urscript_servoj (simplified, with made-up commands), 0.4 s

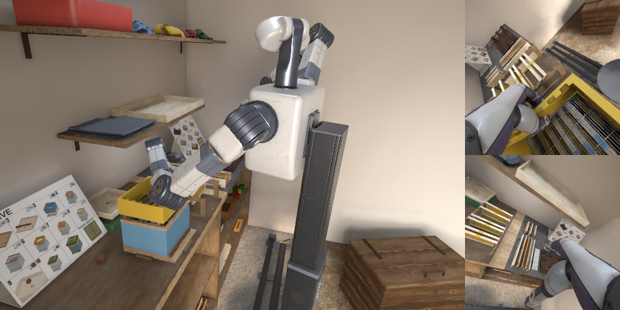R joints 1 140 -38 122 -28 7 155, 413 -470 462, 0 0 -100, 100 0 0, 96, tips 15 -12 123, 21 106 124, 4 106 125, -13 107 122, -28 104 102. L joints 41 12 -45 78 -129 86 136, 536 34 213, -3 26 -96, -7 96 26, 7, tips 16 -36 124, 20 -59 125, 5 -57 125, -13 -55 122, -28 -55 109. Torso joints 927. Base. Camera -261 893 835, 45 -82 -36, -87 -50 5
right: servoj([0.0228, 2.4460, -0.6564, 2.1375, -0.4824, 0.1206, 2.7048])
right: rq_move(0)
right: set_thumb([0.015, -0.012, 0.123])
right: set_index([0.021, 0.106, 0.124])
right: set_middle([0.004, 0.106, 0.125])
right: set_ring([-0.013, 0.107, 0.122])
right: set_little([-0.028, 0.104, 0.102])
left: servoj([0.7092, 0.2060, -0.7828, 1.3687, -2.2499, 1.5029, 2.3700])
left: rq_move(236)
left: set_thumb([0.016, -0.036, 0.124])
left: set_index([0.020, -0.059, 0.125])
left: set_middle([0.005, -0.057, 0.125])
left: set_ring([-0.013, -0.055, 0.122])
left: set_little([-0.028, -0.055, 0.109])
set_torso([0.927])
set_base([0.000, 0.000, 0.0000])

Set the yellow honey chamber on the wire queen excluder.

right: servoj([0.0232, 2.4447, -0.6571, 2.1367, -0.4828, 0.1211, 2.7041])
left: servoj([0.6969, 0.2062, -0.7883, 1.3721, -2.2782, 1.4821, 2.3984])
left: rq_move(255)
left: set_thumb([0.015, -0.063, 0.112])
left: set_index([0.020, -0.046, 0.120])
left: set_middle([0.005, -0.048, 0.120])
left: set_ring([-0.013, -0.054, 0.121])
left: set_little([-0.028, -0.056, 0.109])
set_base([0.000, 0.000, -0.0001])
